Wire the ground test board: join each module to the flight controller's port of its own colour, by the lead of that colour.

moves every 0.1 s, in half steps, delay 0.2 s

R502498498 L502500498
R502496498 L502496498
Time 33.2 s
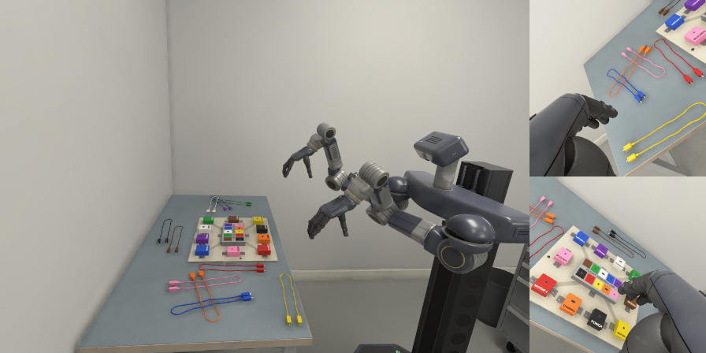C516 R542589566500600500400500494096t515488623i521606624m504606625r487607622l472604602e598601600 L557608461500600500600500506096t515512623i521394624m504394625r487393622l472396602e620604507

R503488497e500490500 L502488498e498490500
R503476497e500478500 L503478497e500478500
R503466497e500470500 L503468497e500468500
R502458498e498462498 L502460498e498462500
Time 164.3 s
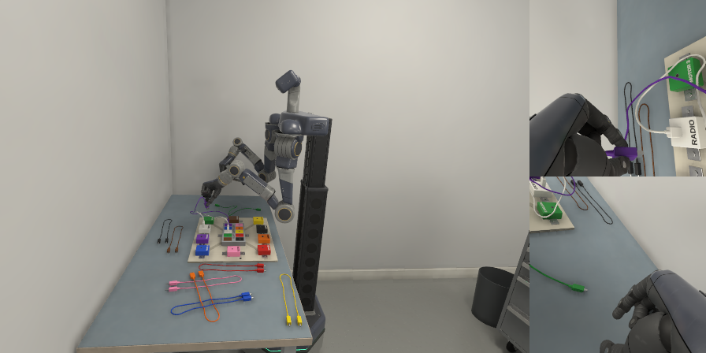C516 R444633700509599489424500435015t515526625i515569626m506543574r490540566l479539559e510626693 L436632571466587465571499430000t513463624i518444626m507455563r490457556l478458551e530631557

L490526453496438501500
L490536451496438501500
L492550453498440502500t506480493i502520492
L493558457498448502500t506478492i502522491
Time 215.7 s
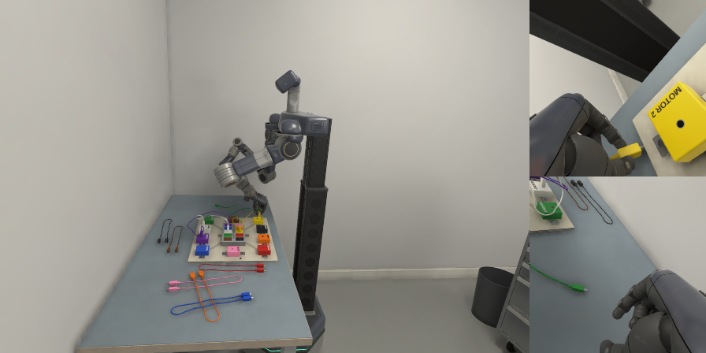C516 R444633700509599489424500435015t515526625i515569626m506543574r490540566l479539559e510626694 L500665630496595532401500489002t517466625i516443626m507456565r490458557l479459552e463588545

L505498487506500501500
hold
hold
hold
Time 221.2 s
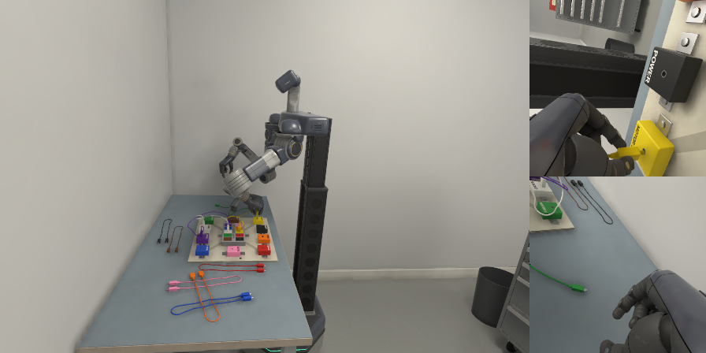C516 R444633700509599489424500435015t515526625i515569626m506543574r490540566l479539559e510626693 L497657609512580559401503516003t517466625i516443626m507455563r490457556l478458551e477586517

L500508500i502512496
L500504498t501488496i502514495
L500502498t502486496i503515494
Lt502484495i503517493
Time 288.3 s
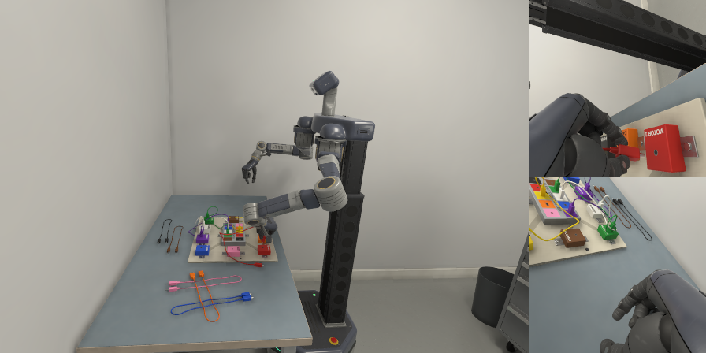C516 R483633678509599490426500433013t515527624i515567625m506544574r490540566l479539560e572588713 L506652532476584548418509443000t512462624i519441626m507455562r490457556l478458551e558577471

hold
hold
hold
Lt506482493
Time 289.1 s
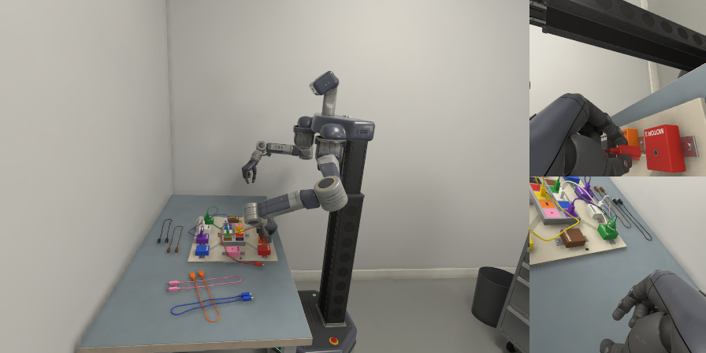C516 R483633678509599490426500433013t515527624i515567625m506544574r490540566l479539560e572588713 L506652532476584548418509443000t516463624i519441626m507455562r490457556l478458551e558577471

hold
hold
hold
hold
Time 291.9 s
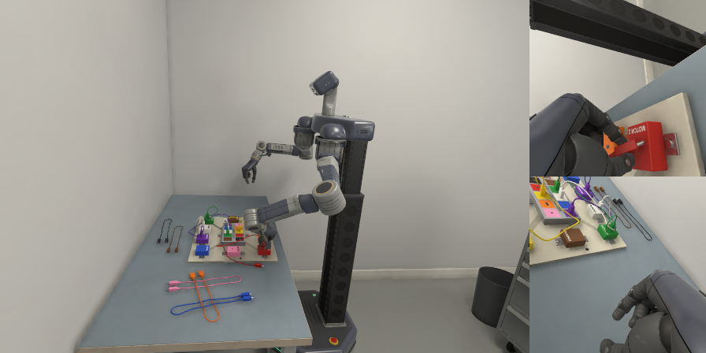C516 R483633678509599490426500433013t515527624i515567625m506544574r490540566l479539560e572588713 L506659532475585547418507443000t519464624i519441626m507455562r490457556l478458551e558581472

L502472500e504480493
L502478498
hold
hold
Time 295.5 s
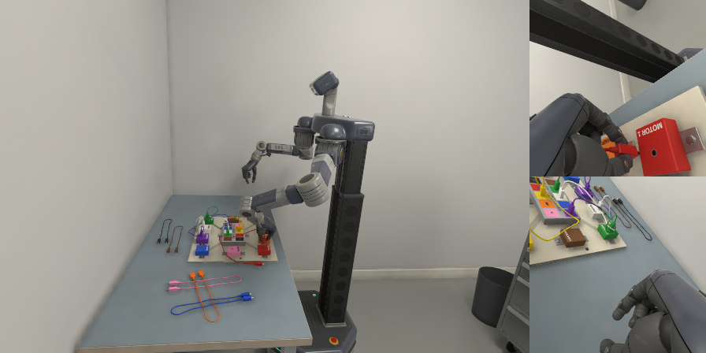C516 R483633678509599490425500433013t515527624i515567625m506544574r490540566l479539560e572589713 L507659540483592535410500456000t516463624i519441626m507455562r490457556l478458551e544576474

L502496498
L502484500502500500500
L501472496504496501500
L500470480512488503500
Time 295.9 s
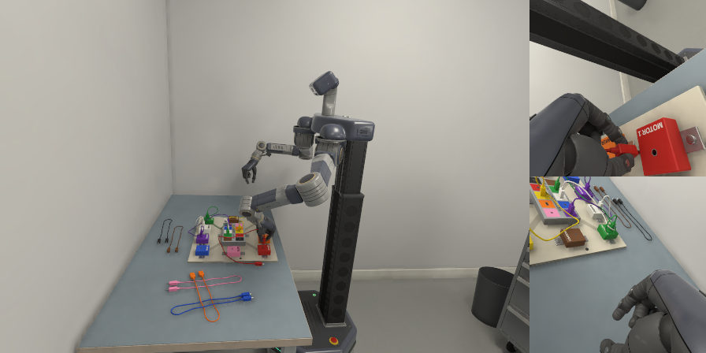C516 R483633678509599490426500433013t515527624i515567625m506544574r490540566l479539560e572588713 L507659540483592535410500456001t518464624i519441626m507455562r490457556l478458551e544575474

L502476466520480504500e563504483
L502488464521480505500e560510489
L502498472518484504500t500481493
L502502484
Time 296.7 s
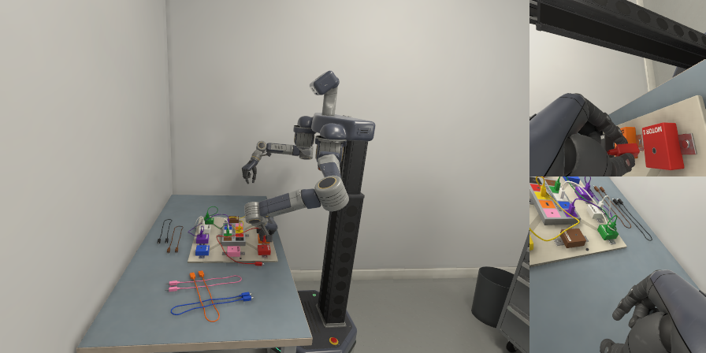C516 R483633678509599490426500433013t515527624i515567625m506544574r490540566l479539560e572588713 L506652532473585546418506443000t519464624i519441626m507455562r490457556l478458551e559577471

hold
hold
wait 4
L503518497507500504500
L501532494515500507500
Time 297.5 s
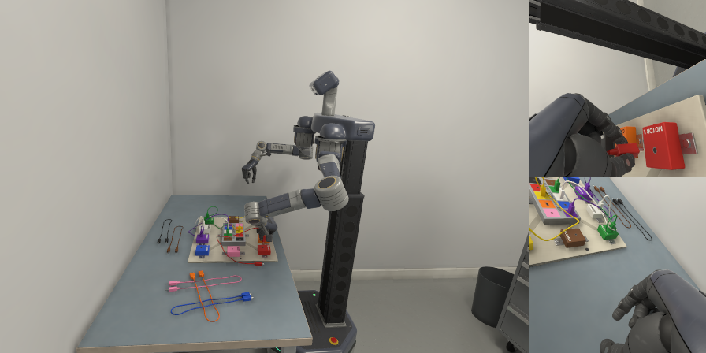C516 R483633678509599490426500433013t515527624i515567625m506544574r490540566l479539560e572588713 L506652533473585546418506443001t519464624i519442626m507455562r490457556l478458551e559577471

L500524498
L502512502
L503506505
L501506504
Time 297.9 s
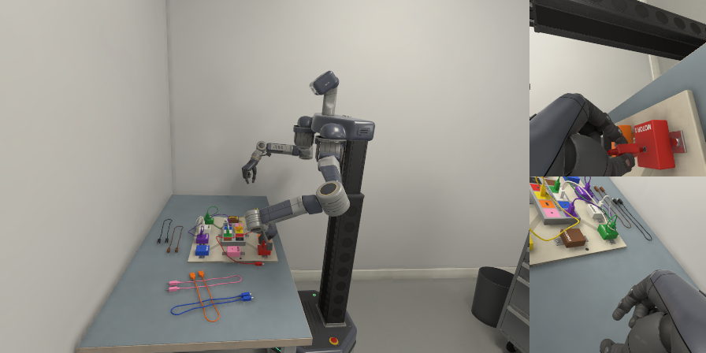C516 R483633678509599490426500433013t515527624i515567625m506544574r490540566l479539560e572588713 L506657532471581552418507443001t519464624i519442626m507455562r490457556l478458551e561582472

L500508500
L500510498
L500510498
hold
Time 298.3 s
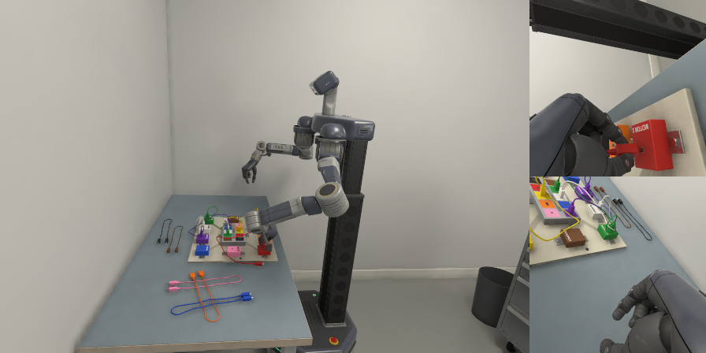C516 R483633678509599490426500433013t515527624i515567625m506544574r490540566l479539560e572588713 L506658533471581552418507443000t518464624i519441626m507455562r490457556l478458551e561583473

hold
hold
hold
hold
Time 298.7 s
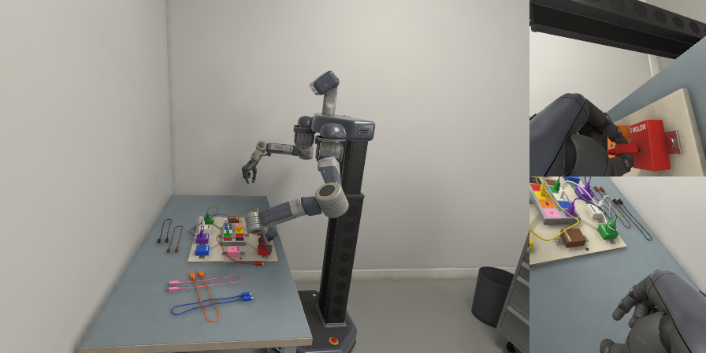C516 R483633678509599490426500433013t515527624i515567625m506544574r490540566l479539560e572588713 L506659533471581552418507443000t517463624i518441626m507455562r490457556l478458551e560584473

hold
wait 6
L499510496
L497516493t503480492i501520491
hold
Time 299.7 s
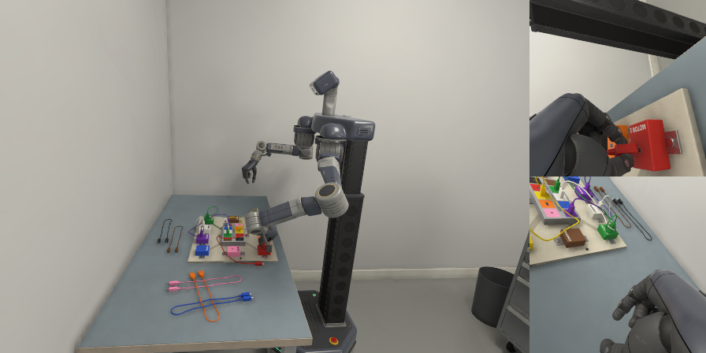C516 R483633678509599490426500433013t515527624i515567625m506544574r490540566l479539560e572588713 L506659533471581552418507443000t517463624i518441626m507455562r490457556l478458551e560584473

L499512496
hold
hold
L502506498t505486495i503516495
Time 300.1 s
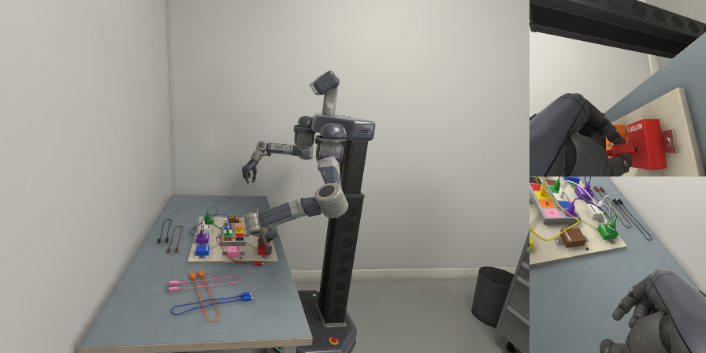C516 R484633678509599490426500433013t515527624i515567625m506544574r490540566l479539560e572588713 L505660532471580552418507443000t515462624i516441626m507455562r490457556l478458551e560584473

L502502500t502495499i501506499
Lt500501500i500499500
Lt499502500i499498500
L503498503491500496500t500503499i500497499
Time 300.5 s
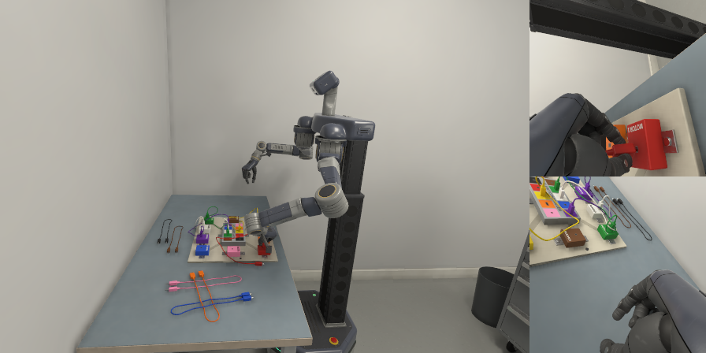C516 R483633678509599490426500433013t515527624i515567625m506544574r490540566l479539560e572588713 L506660532471581552418507443001t516463624i516440626m507455562r490457556l478458551e560584473

L503490505481500492500t500503500
L503488505477502491500i500499500
L505488505477502491500t500502500m500500501
L503492505485500493500m500500502r500501502l500500503
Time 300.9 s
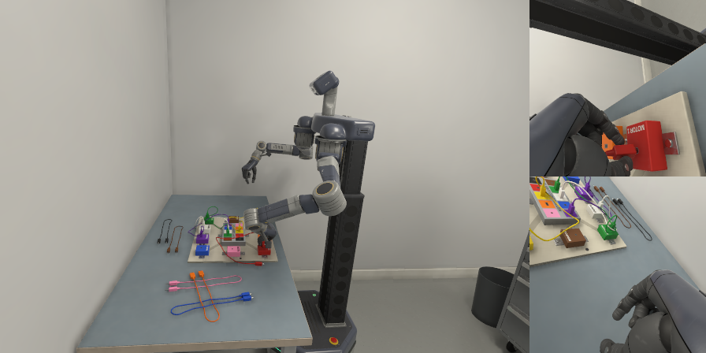C516 R483633678509599490426500433013t515527624i515567625m506544574r490540566l479539560e572588713 L506659532474585546418505443005t515466624i516437625m507455562r490457556l478458551e558582473

Lt500501500
Lm500500502l500501501
Lm500500502r500500502l500501501
Lt500497500i501506499m500502510r500502508l501503506
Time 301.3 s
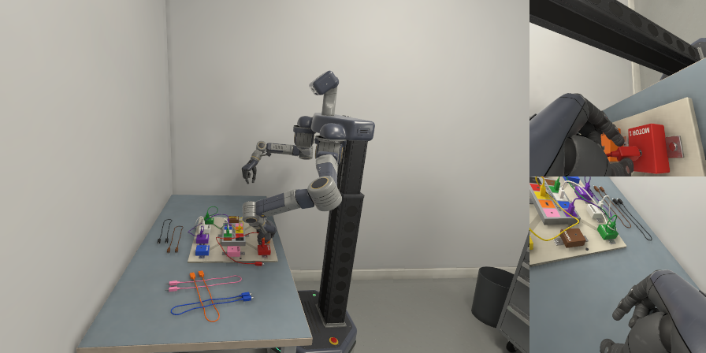C516 R483633678509599490426500433013t515527624i515567625m506544574r490540566l479539560e572588713 L506658533478591536418503443008t515468624i515436626m507455564r490458558l478458553e554578472

Lt500496500i501507499
Li500506500l501501505
Lt500502500i500502500
Lt501488496i502511496m500500499r500500499l501499499
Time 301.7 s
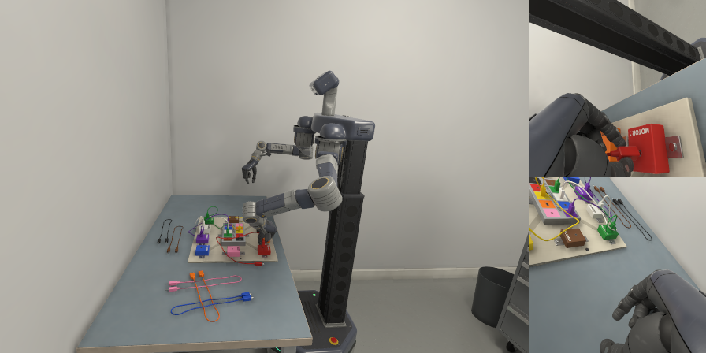C516 R483633678509599490426500433013t515527624i515567625m506544574r490540566l479539560e572588713 L506658533478591536418503443003t515467624i516441625m507457572r490460564l478461558e554578472

Lt503475490i505523489m500500497r500500497l501500497
Lt504466484i506530483l501500497
Lm500500497r500500497
Lt504467484i506530484m500500497r500500497l501499498
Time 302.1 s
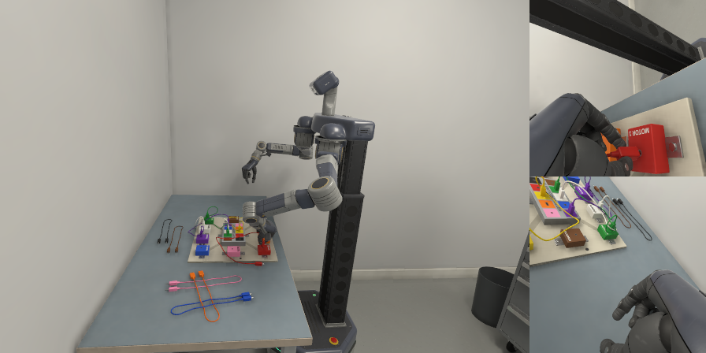C516 R483633678509599490426500433013t515527624i515567625m506544574r490540566l479539560e572588713 L506658533478591536418503443000t515466624i516444625m507457572r490460564l479461558e554578472

Lm500500497l501499498
Lm500500497r500500497l500500498
Li506530483m500500497l500500498
L502500498t504468485m500500497r500499497l500500498
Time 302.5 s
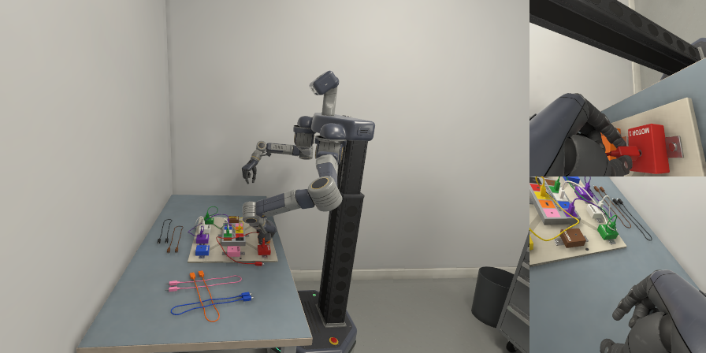C516 R483633678509599490426500433013t515527624i515567625m506544574r490540566l479539560e572588713 L506658533478591536418503443000t515465623i516443625m507457569r490460561l479460555e554578472

L502504498502500498500
L500510498503500497500m500500497r500499498l500499498
L499514496503500495500
L497520495504500493500
L497524495506500493500t507469485m500499499r500499499l500499499
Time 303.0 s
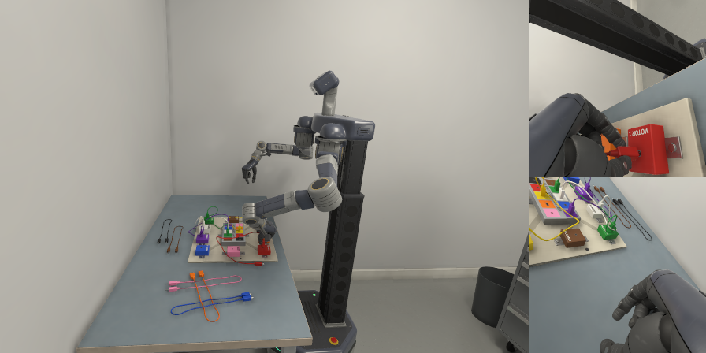C516 R484633678509599490426500433013t515527624i515567625m506544574r490540566l479539560e572588713 L506658533480590538418505443000t514464623i516443625m507457565r490459558l478460552e554579473

L495526493504500493500
L497524495
Lt510471486r500498499
L498520498
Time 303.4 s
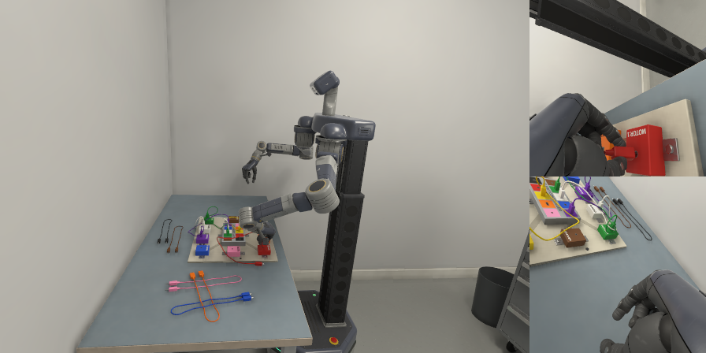C516 R484633678509599490426500433013t515527624i515567625m506544574r490540566l479539560e572588713 L506660532485590542419513443000t509462622i516442625m507456563r490458556l478458551e552581474

hold
hold
hold
Lt511471486i507533482
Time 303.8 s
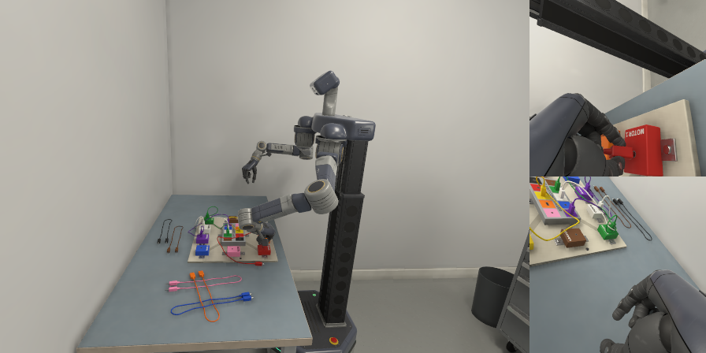C516 R484633678509599490426500433013t515527624i515567625m506544574r490540566l479539560e572588713 L506660532485590542419513443000t508461622i516442625m507456563r490457555l478458551e551582474

L497514497501500496500
L497512495504500493500
L497516495
L497520495500500500500
L497522497
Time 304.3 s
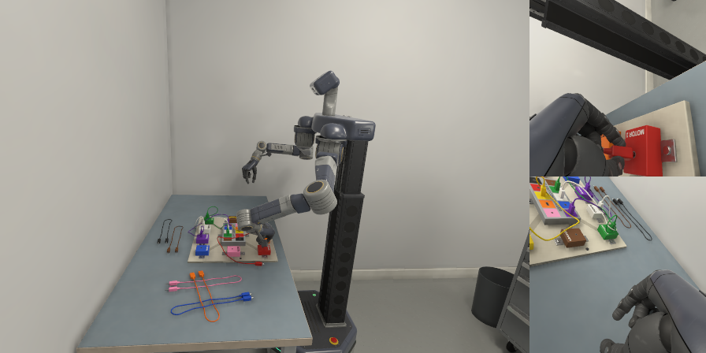C516 R484633678509599490426500433013t515527624i515567625m506544574r490540566l479539560e572588713 L506660532488589544419517444000t507461621i516442625m507456563r490457555l478458551e550583475

L494522499
L495518497e491500502
L497518495
L495520497
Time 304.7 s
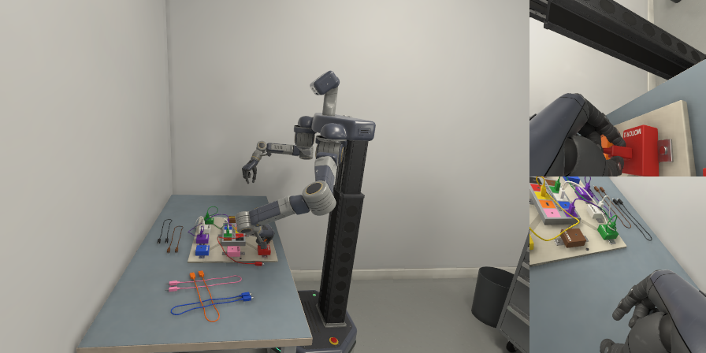C516 R484633678509599490426500433013t515527624i515567625m506544574r490540566l479539560e572588713 L506661532489589544419518444000t506461621i516442625m507456563r490457555l478458551e550584475

L494520501
L494520499
hold
hold
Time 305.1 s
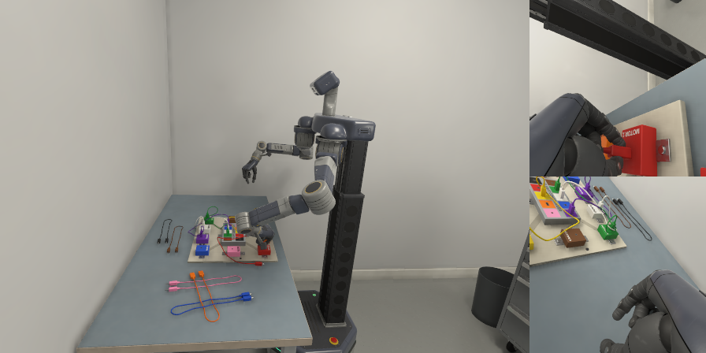C516 R484633678509599490426500433013t515527624i515567625m506544574r490540566l479539560e572588713 L506662531489589545419518444000t506460621i516442625m507456563r490457555l478458551e549583475

hold
L498514500492500507500t512473488i506532483
L502508500489500514500t512476490i506530485
L503502503488500518500t511478491i505528487
L505498503488500516500t511478492i505526488
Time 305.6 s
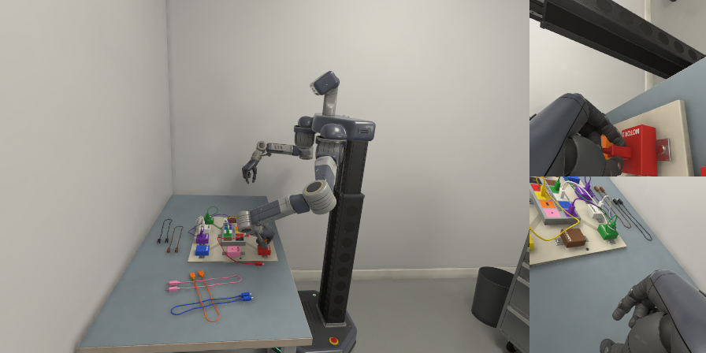C516 R484633678509599490426500433013t515527624i515567625m506544574r490540566l479539560e572588713 L506661531487590542419514444000t506461621i516442625m507456563r490457555l478458551e550582475

L504498501t510478492i504525489
L502498500497498503500t509478492i504523489
Lt509478492i504523490
Lt509479492
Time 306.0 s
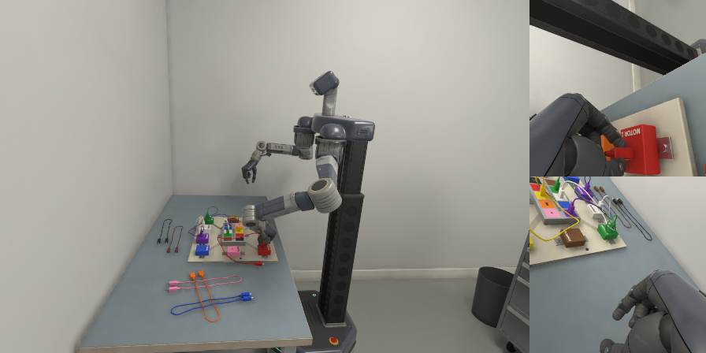C516 R483633678509599490426500433013t515527624i515567625m506544574r490540566l479539560e572588713 L506661532479591537418504443000t508463623i516443625m507456563r490457555l478458551e554580473

Li503522490
hold
Lt506484495i502517493
Lt503494498i502506498
Lt501500500i502499500
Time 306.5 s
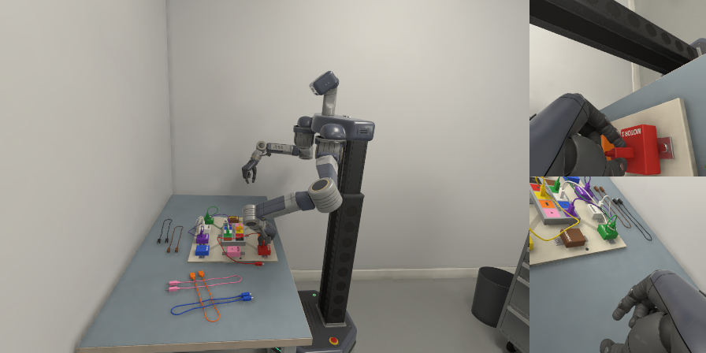C516 R483633678509599490426500433013t515527624i515567625m506544574r490540566l479539560e572588713 L507661532479591536418504443000t508464623i516443625m507456563r490457555l478458551e554580473

Lt501502500i501498500
L502500498t500503500i500497500
Lt501504500i500497500
Lt503506501i499495500m500501505r500502504l501501504
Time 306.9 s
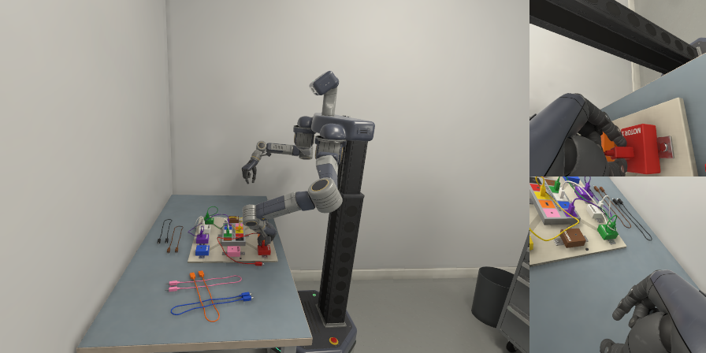C516 R483633678509599490426500433013t515527624i515567625m506544574r490540566l479539560e572588713 L506661532478591536418504442003t509465623i518440626m507456563r490457555l478458551e554580472

Lt504505501i498496500m500501506l500501503
Lt504503501m499500506r500502507l501502506
Lt503501501m499500506r500501504l500501503
L502498498t502500500m500500502l500500503
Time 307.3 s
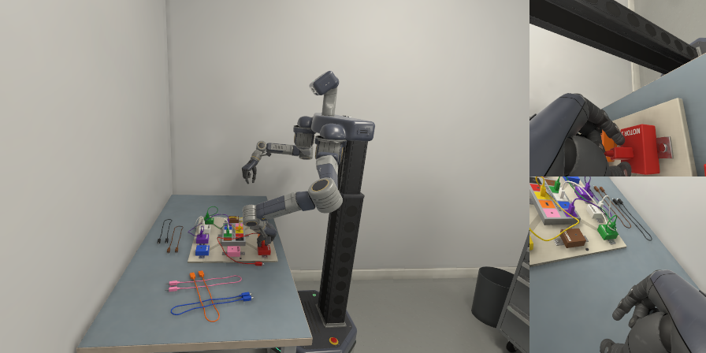C516 R483633678509599490426500433013t515527624i515567625m506544574r490540566l479539560e572588713 L506661532478591536418504442010t511471624i517436625m507457567r490458559l478459553e555580472

L505486495t502500500m500500502r500500502l500500502
L506472491m500500502e508478492
L506458483r500500502e508470490
L503452476498500500500m500500502r500500502l500500501e513468488
